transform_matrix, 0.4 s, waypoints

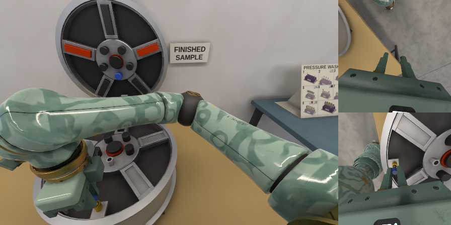R 387 31 213, 0 1 -100, 95 -31 0, 14. L 385 423 269, -1 0 -100, -28 96 0, 35. Base. Head -32 34. Camera 187 -46 528, 71 -44 -56, -52 -85 0
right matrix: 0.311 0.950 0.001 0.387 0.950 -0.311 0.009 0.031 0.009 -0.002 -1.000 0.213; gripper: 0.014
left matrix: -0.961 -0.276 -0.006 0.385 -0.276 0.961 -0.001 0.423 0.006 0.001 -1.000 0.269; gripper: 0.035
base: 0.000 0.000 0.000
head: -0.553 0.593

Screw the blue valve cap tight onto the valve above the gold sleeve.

right matrix: 0.311 0.950 0.000 0.386 0.950 -0.311 -0.008 0.030 -0.007 0.002 -1.000 0.206; gripper: 0.000
left matrix: -0.961 -0.276 -0.006 0.385 -0.276 0.961 0.000 0.423 0.006 0.001 -1.000 0.269
